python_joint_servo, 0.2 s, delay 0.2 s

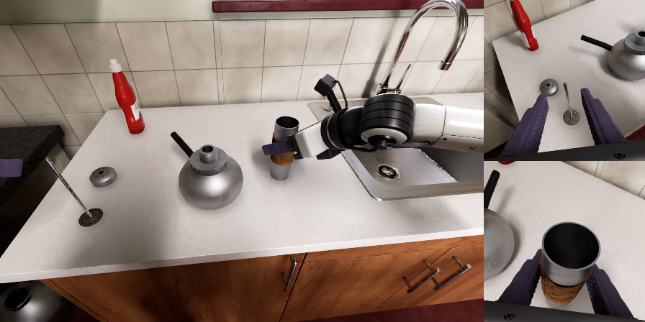R joints 94 63 -97 119 -124 45 46, 571 -184 86, 70 33 -64, 43 -90 0, 56. L joints 40 101 -20 132 -80 51 14, 448 286 207, 68 -36 -64, -46 -89 0, 50. Torso joints 350. Base. Camera 153 -15 417, 74 -14 -66, -18 -98 0
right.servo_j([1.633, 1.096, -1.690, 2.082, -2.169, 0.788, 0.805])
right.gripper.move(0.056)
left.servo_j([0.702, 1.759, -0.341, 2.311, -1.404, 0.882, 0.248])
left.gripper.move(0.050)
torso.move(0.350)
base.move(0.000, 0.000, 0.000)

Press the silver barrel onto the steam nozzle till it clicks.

right.servo_j([1.762, 1.065, -1.648, 2.082, -2.011, 0.891, 0.764])
right.gripper.move(0.046)
left.servo_j([0.704, 1.763, -0.346, 2.311, -1.403, 0.878, 0.246])
